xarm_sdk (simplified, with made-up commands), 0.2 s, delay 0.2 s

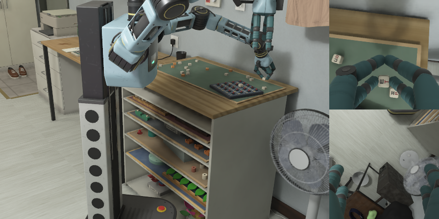R 493 -241 397, 0 0 -100, 0 100 0, 112, tips 19 -66 131, 19 66 131, -19 66 131, -19 -66 131. L 618 486 72, 31 40 -86, 79 -61 0, 0, tips 19 7 131, 19 -6 131, -19 -16 131, -19 15 130. Base. Camera 377 -1387 636, -14 91 -39, 99 15 1
right.set_servo_cartesian([493.1, -240.8, 396.8, 180.0, -0.2, -180.0])
right.set_gripper_position(850)
right.move_thumb(18.6, -65.8, 131.2)
right.move_index(18.6, 65.7, 131.2)
right.move_middle(-18.6, 65.7, 131.2)
right.move_ring(-18.6, -65.7, 131.2)
left.set_servo_cartesian([617.9, 486.3, 72.5, -179.9, -30.4, 52.4])
left.set_gripper_position(0)
left.move_thumb(18.6, 7.3, 130.9)
left.move_index(18.6, -6.0, 131.0)
left.move_middle(-18.6, -16.0, 130.9)
left.move_ring(-18.6, 15.2, 130.4)
base.move(0.0, 0.0, 0.0)

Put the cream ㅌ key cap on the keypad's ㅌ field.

right.set_servo_cartesian([492.5, -240.0, 397.1, 180.0, 0.0, -180.0])
left.set_servo_cartesian([544.6, 447.6, 83.2, -180.1, -30.1, 4.0])
left.move_thumb(18.6, 5.8, 129.3)
left.move_index(18.6, -2.5, 128.9)
left.move_middle(-18.6, -11.1, 129.6)
left.move_ring(-18.6, 10.6, 129.2)
base.move(-0.1, -0.1, 0.0)
